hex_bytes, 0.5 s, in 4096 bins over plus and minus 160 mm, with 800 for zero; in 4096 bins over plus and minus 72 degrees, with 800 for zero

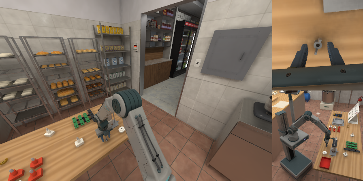R -237 668 459, 0 100 -1, 76 0 65, 42. Base. Camera 697, 0 47 89, 100 0 0

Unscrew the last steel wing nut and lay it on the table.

7FA7F42538068029FC9F1800800800
